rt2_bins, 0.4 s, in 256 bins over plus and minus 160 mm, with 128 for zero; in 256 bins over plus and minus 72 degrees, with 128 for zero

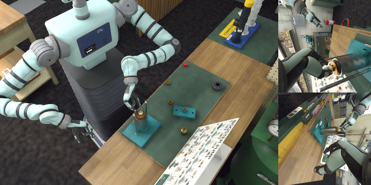R 398 -308 163, 56 -15 -82, 27 96 0, 32, tips 13 8 105, 13 70 106, 5 37 62. L 447 -46 205, 67 12 -73, -21 98 -2, 10, tips 13 -22 105, 13 -51 106, 5 -37 57. Base. Camera 949 -385 1144, -48 35 -80, 64 76 -5

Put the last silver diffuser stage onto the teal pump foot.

0 128 128 128 128 128 128 154 128 128 128 128 128 128 128 128 128 110 187 132 128 128 138 152 128 139 128 127 115 128 128 128 132 128 128 128
